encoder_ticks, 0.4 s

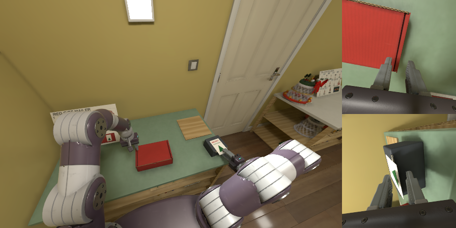R joints 79 45 34 102 -86 -72 -91, 329 -463 76, 94 12 -31, -30 -4 -95, 30. L joints -10 33 4 105 3 36 8, 468 113 132, 4 -4 -100, -1 100 -4, 30. Torso joints 625. Base. Camera 24 -22 769, 73 -18 -66, -23 -97 0
2949,2560,2434,3207,1067,1226,1013,30,1940,2422,2097,3240,2082,2452,2136,30,625,0,0,2048

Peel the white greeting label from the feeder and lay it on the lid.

2951,2555,2435,3211,1066,1226,1013,30,1940,2422,2098,3240,2082,2452,2136,30,625,0,0,2048
